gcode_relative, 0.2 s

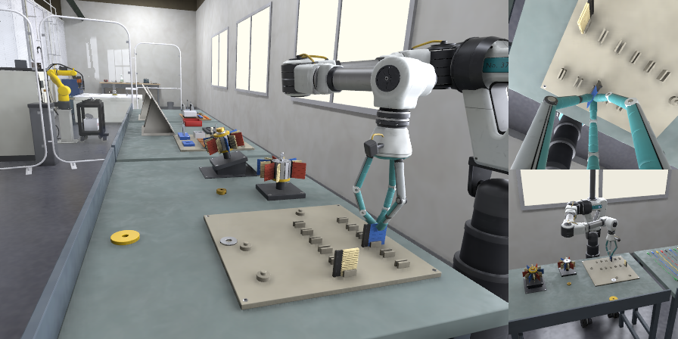R 386 0 899, 0 0 -100, -10 -100 0, 0, tips 0 -7 199, 4 3 199, -4 3 199. Base. Camera 884 510 1179, -38 -89 -25, -92 38 4

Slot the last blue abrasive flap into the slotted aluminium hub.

G91 G1 X0.0 Y0.0 Z20.5 A0.0 B0.0 C0.0 S15.0
